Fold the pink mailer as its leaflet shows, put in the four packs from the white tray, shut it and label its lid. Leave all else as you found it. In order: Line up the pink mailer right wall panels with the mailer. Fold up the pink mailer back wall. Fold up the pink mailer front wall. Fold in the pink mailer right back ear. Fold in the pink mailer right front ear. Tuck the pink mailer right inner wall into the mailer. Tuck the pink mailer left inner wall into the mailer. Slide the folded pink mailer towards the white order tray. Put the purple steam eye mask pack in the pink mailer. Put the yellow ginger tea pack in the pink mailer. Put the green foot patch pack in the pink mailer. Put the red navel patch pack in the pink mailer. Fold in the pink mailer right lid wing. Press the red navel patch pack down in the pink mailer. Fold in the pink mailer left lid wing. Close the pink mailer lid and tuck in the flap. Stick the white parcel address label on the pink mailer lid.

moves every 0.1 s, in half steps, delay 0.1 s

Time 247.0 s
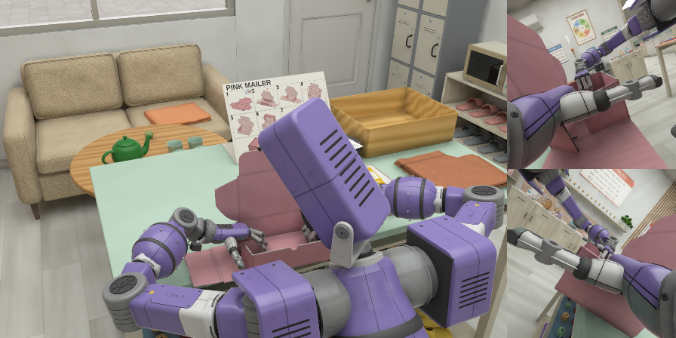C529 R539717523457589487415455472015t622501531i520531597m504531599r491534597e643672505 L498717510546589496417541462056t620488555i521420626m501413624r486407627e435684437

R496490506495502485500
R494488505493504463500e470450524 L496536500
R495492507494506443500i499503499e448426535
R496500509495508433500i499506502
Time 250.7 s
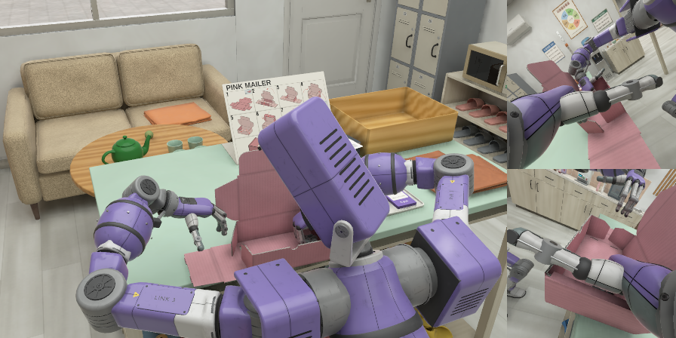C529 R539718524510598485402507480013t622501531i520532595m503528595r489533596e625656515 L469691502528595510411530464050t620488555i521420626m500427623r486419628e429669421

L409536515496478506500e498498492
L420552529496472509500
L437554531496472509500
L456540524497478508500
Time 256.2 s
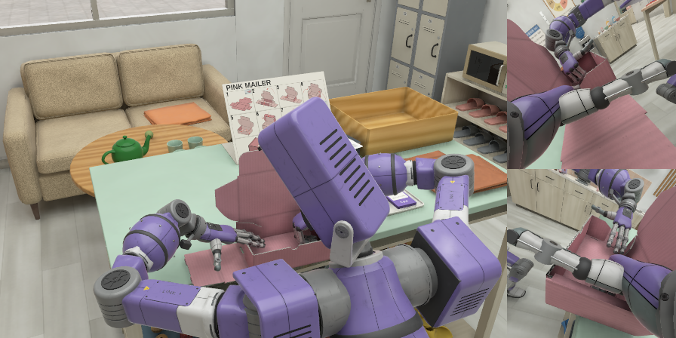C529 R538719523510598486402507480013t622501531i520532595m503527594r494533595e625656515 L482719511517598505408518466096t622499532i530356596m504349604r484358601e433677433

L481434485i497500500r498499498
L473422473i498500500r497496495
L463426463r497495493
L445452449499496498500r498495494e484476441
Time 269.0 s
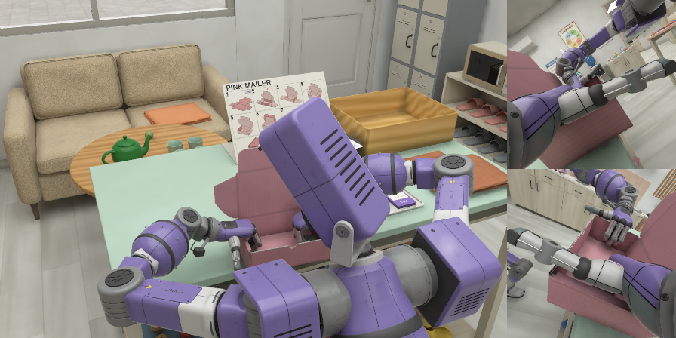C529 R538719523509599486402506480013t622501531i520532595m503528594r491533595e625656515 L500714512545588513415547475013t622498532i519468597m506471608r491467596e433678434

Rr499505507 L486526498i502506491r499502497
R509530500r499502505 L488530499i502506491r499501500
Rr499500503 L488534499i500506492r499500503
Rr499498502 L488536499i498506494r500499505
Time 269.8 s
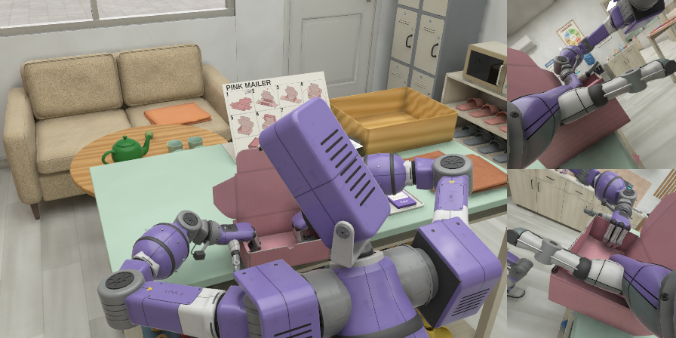C529 R538719523510599486402506479013t622501531i520532595m503528594r490530594e624656515 L500716512544589514415546475013t622498532i519470595m506470604r490466599e434679434

R509528500r499508509 L488534499i500502499
Li501501497
Li502500497
Rr498508509
R505520502491504496500
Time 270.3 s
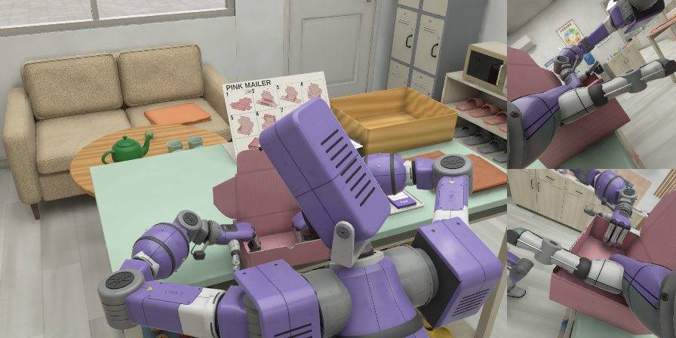C529 R538719523510598485402507479013t622501531i520532595m503528594r492530594e624656515 L500716512543589514415546475013t622498532i519469596m506469604r490466597e434679434

R502510504489506496500 Li499500500
R501504502492504515500r499508508
R503502501497500542500
R506502499500496558500r500508505 Li500501499
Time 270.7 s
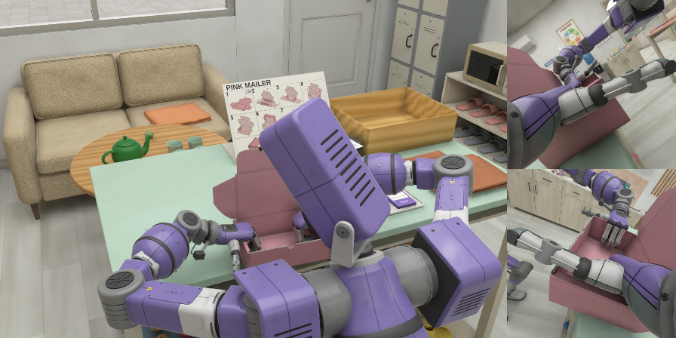C529 R538718523506598483402503481014t622501531i520532595m503529595r490533598e626657515 L500716512544589514415546475014t622498532i519468596m506469604r490466597e434679434

R509502500502494566500r500504501 Li501502498
R511502504504496556500t501501497r501498496e557556462
R507502505503498541500r501495495
R507504505501500524500t500499500r501495496 L488530499
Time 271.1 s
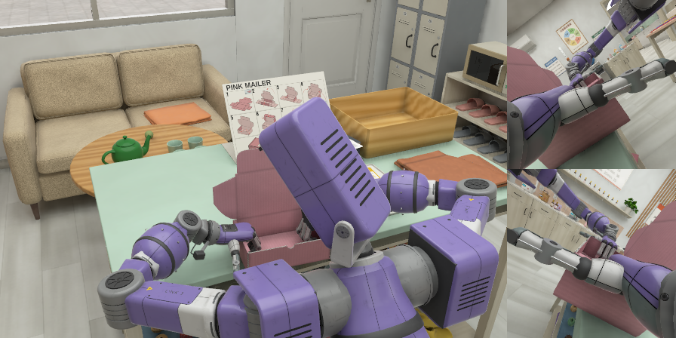C529 R538717523467593484410463477014t622502531i520532595m503531598r490539601e640670508 L500716512543589514415546475014t622498532i520469596m506469604r490466597e433679434

R508506507i499498499 L488526499
R508500507500502504500 L488516499i500500499e499504494
R505492506i499496497 L490504498i499501498e498496496
R505484506i499495495 L490492498
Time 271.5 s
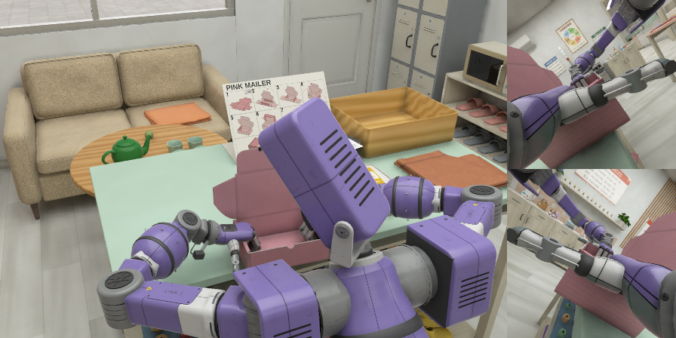C529 R538716523457589485414455476016t622501531i519533597m504532599r491534597e642672506 L499716512543589514415545475014t622498532i520468597m506470604r490466597e433679434

R505478506i500494493r499499499 L493480499i498504494r501501498
R506480504i501494491r499498499 L493468499i498506491r501502497
R505484502i501494491r500499500 L493464499i499507490r502503495
Ri501494491 Li500507490r501504494
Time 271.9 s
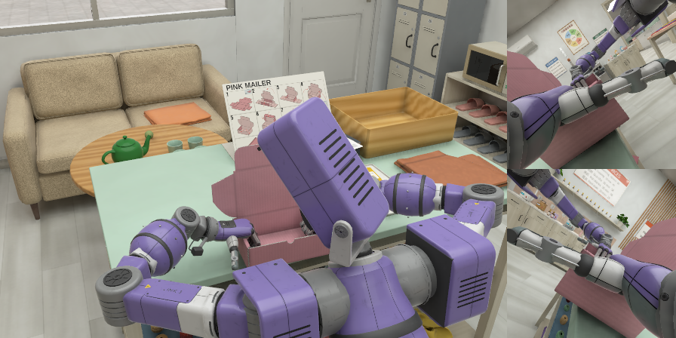C529 R538713523457589484414454476015t622501531i519531596m503531599r490533597e643671505 L499712512545589513415546474015t622498532i519466599m506470608r491465598e433677434

Rr501501500 L491492500i501507490r501505493
R507500505i499495491 Li502507490r499505493
Ri498495491
R500500500500500500500i497495491 L500500500500500500500r499505495
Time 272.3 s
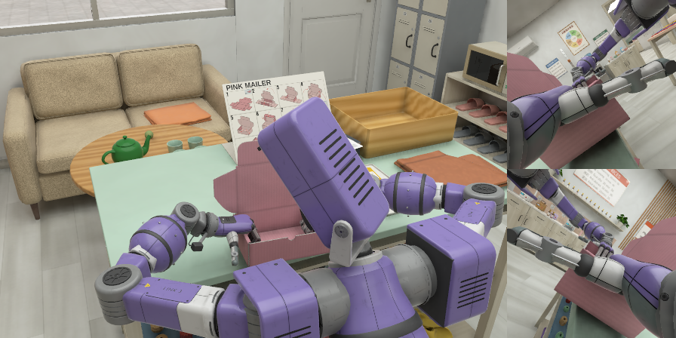C529 R538712523457589485414454476015t622501531i520531596m504531599r491534597e643671505 L499710512545588513415547475013t622498532i520467597m506471606r491467596e433676434

Li500506490r499504496
Li498506490r500502498
Li497504492r501499502
Lr501496504
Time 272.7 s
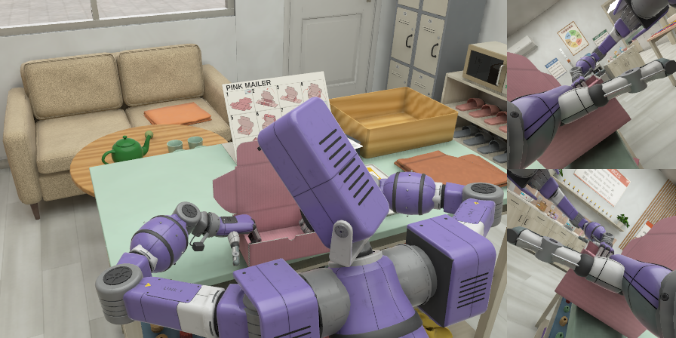C529 R537712523457589484414454476014t622501531i518531594m503530597r491534597e642671506 L500710512545589513415547475011t622498532i520469595m506473605r490469594e433676434

R505498502 Li497503493r500494506
R506486504504500503500 L490494498i498503493r500496503
R508472507507500505500 L486490498i500504494r500500499
R508476507 L487488500i501505493r500502498
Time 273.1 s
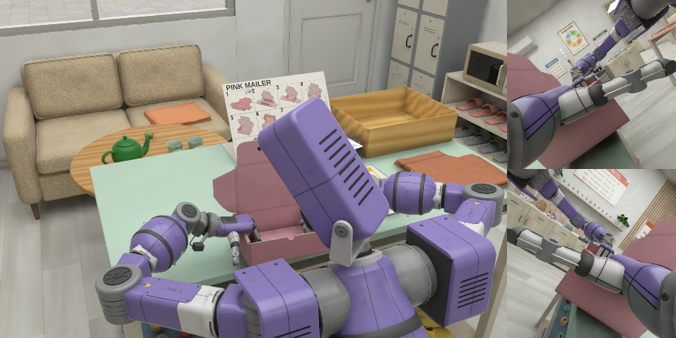C529 R537711523456589485415454476014t622501531i518531594m503529597r491534597e643671505 L500709512545588513415547475013t622498532i518468596m506471606r490464599e433676434

R507486505 L489488501i501507491r500502498
L491490500i502507490
Ri502501502 Lr500502499
Ri502501503 Lr500503498
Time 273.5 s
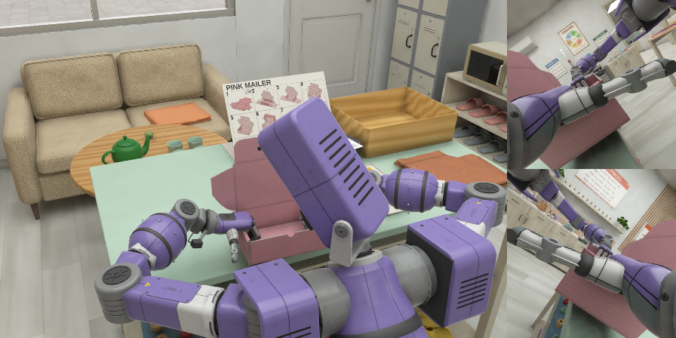C529 R537707523455589486415453475014t622501531i518531594m503530598r491534597e643670505 L499707512545588513415547475014t622498532i520467597m506471608r490466597e433675434

Ri502501503 Li500506490r500503498
R506498504i501499500r499499500 Li498506490
Ri500496496r499498499 Li497506491 B501497500
R500500500500500500500i499495493r499497498 L500500500i497506492r500500499 B500500500
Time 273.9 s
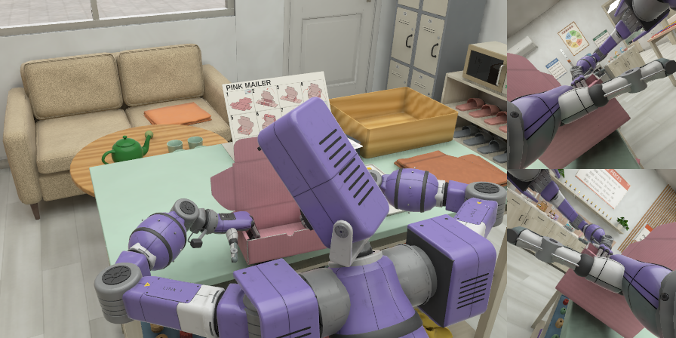C529 R538707523455588486415453475016t622501531i520533599m504532601r491535598e643670505 L499707512545588513415547475013t622498532i520468596m506472606r490468596e433675434

Ri498494490r499497497 Li497506492r500499499
Ri497494490r500498497 Lr501498500
Ri497495491r501500498 Li500505493r500499501
Rr501501500 Li502505493
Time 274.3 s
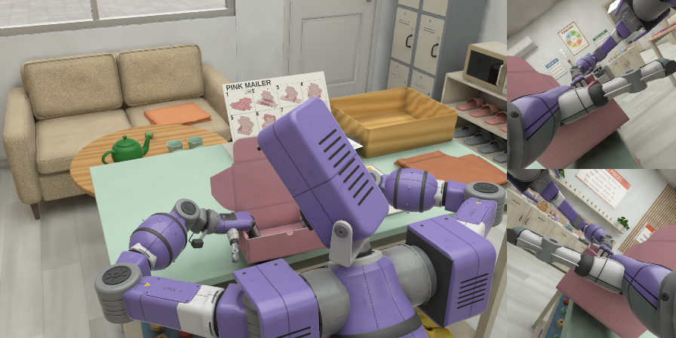C529 R537707523456589486415454474014t622501531i519531595m503530598r489532596e643670505 L500707512545588513415547475012t622498532i518469595m506472606r491467596e433675434

Ri499495492r501502502
Ri501495493r501503504 Li502504493
Ri502495493r500502503
Ri502495494r499500500
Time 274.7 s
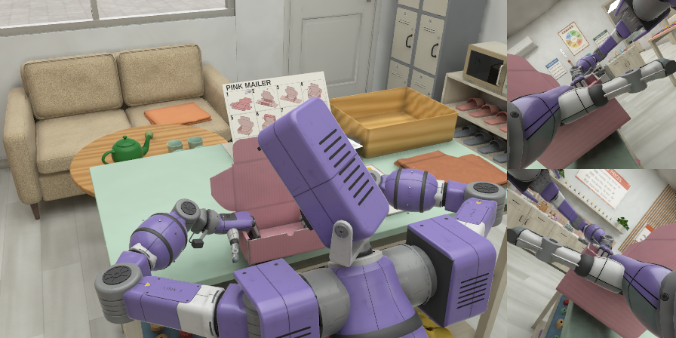C529 R537707523455588486415453474014t622501531i519531595m503530598r491534597e643670505 L500707512545588513415547475012t622498532i520469595m506472607r490466597e433676434

Ri502496495 Li499503494
R500500500500500500500r500499499 L500500500i498503494
Ri499497496 Li498503494
Ri498498496 Li497503495
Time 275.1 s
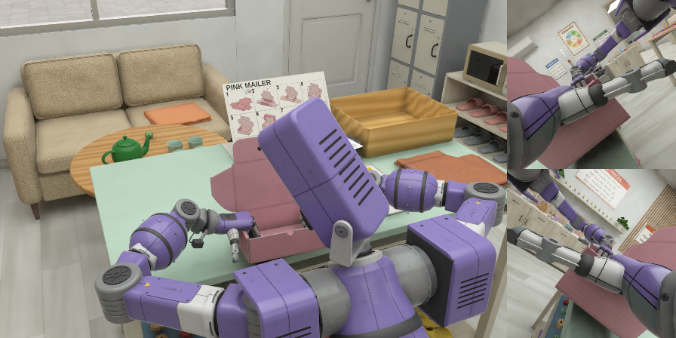C529 R537708523455588486415453475014t622501531i521530595m503530598r490534597e643670505 L500707512545588513415547475012t622498532i520469594m506472606r490466597e433676434

Ri498499498 Li498503497
Ri498500499 Li499503498
Ri498501500 Li501503500
Ri499501500 Li502502500m500500499
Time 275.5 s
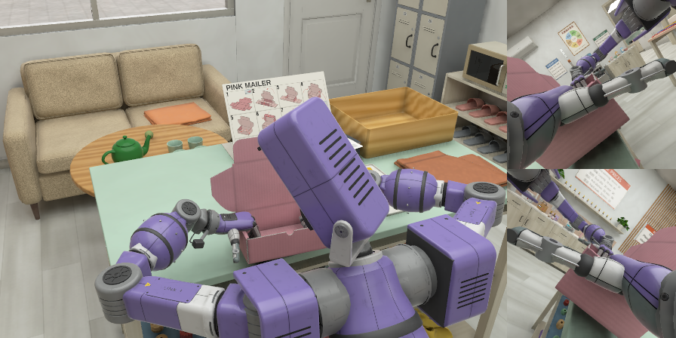C529 R537708523456588486415453474014t622501531i519531595m503529597r491534597e643670505 L500707512545588513415547475012t622498532i518469594m506472607r490466597e433676434

Ri501501500 Li502500500 B501499500
Li502499499 B502497500
Ri502500501 Li501498498 B502495500
B503494500
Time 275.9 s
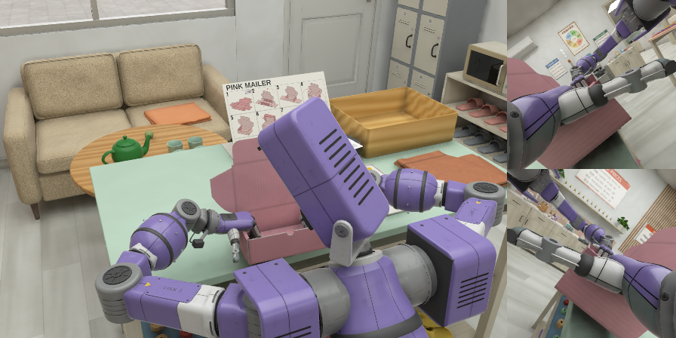C529 R537708523456588486415453474014t622501531i519532595m503529597r491534597e643670506 L500707513545588513415547475012t622498532i520469596m506472606r490466597e433676434

Ri500499500 Li499500496 B504493500
Li498502496 B504493500
Li498503497 B504492500
Li497505498 B505491500
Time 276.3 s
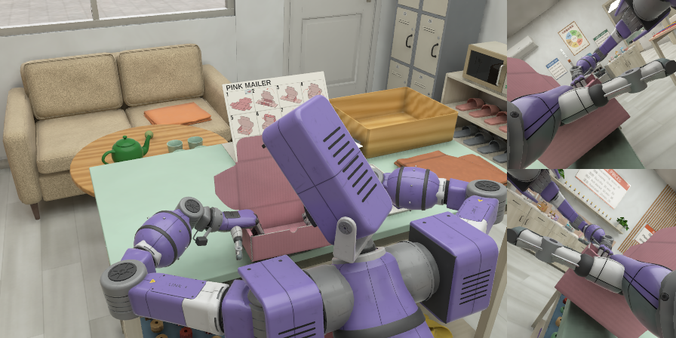C529 R540708526455588486415453475014t622501531i520531595m503529597r491534597e645670508 L502707515545588513415547475013t622498532i520467594m506472606r490466597e435676437

Li498506498 B505491500
Li499506498 B505491500
Li501504498 B505491500
Ri500499499 Li502502497 B505491500
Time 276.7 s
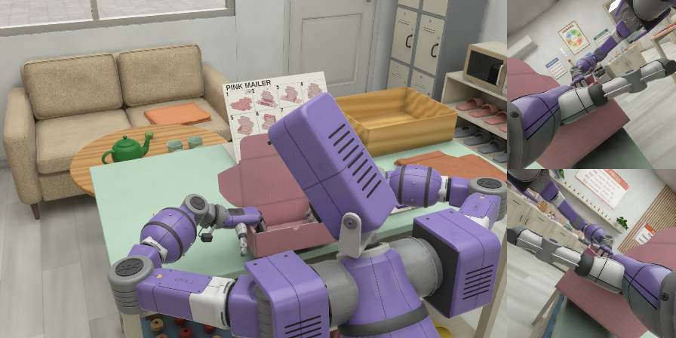C529 R542708529456588486415453475014t622501531i519531596m503529598r491534597e648670511 L505707519545588513415547475011t622498532i518471596m506472606r490466597e438676440

Li502499498 B504491500
Ri500498498 Li502496500 B504492500
Li501495500 B503494500
B503496500
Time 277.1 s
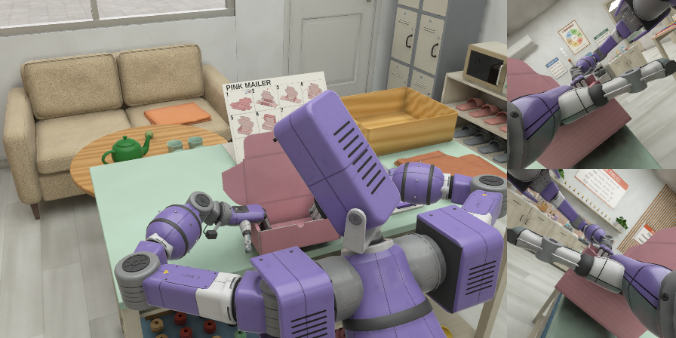C529 R545708532456588486415453474014t622501531i519531595m503529597r491534597e651670515 L508707522545588513415547475012t622498532i520469596m506472606r490466597e441676443

Ri500501501 Li499499498m501502499 B502497500
Ri500502501 Li498502498m502504496 B501498500
Ri500503502 Li499503499 B501498500
Ri500501501 Li499504500m501503496 B502496500
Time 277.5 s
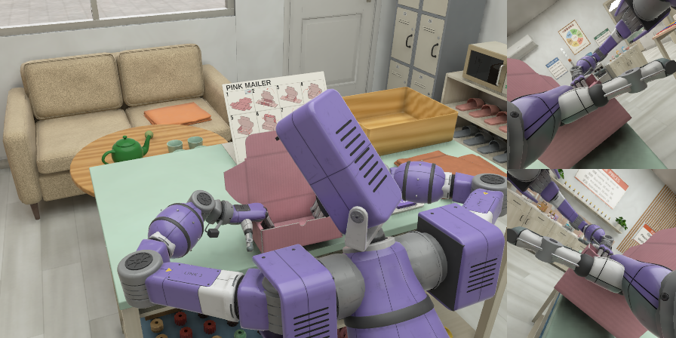C529 R546708534455588486415453475014t622501531i519531595m503529597r491534597e652670516 L509707523545588513415547475014t622498532i520466595m507472606r490466597e442676445

Ri500499500 Li500505499 B505490499
Li500505499 B509483499
Li500504498 B513476500
Ri500499499 B516471500
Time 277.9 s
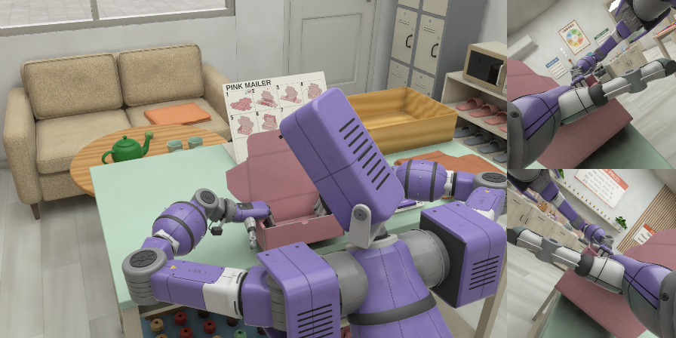C529 R549707536456589486415453475014t622501531i519532596m503530598r491534597e655670519 L512707526545588513415547475011t622498532i519470596m508474604r490466597e444676448

Ri500499498 Li500500496 B518468500
Li500498498 B519466500
Ri500499497 Li500496500 B519464500
Ri499499497 Li500496499 B519465499
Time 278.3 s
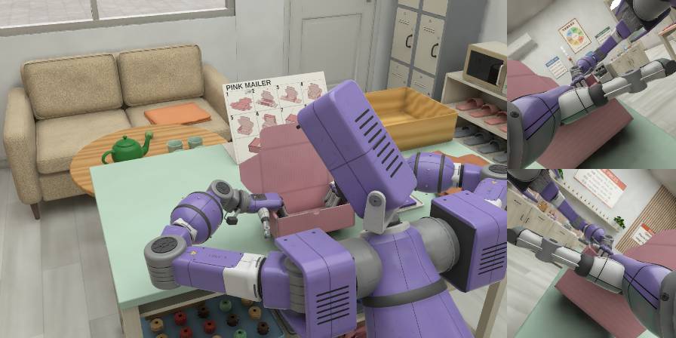C529 R558707548456588486415453475014t622501531i520531595m503530598r491534597e664670531 L521707538545588513415547475011t622498532i519469595m508474604r490466597e454676460

Li500497499 B517467499
Ri499499499 Li500501500 B516471500
B513476500
B510482500
